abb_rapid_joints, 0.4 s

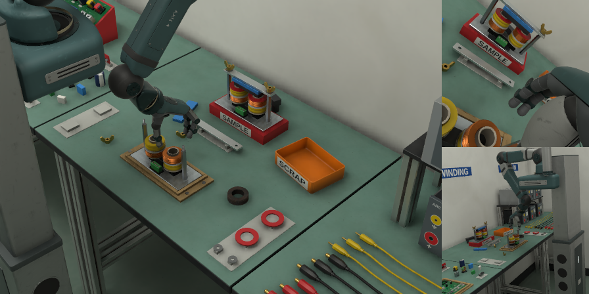R joints 8 80 137 -74 0, 329 -24 128, 0 0 -100, 99 -15 0, 62, tips 15 8 124, 24 85 126, 6 85 126. Torso joints 935. Base. Camera -419 -1095 1136, 50 60 -62, 76 -65 -1
MoveAbsJ [8.4,79.6,137.4,-73.9,0.4], vmax, fine, tool0;
g_MoveTo 62.1;
Set_thumb [14.8,8.2,124.5];
Set_index [23.7,85.4,125.6];
Set_middle [6.2,85.1,125.5];
Set_torso [934.6];
Set_base [0.0,0.0,0.0];

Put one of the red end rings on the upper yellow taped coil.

MoveAbsJ [21.1,75.6,135.3,-67.8,0.5], vmax, fine, tool0;
g_MoveTo 61.8;
Set_thumb [14.9,8.5,124.5];
Set_index [23.7,84.4,125.6];
Set_base [-0.1,0.0,0.0];
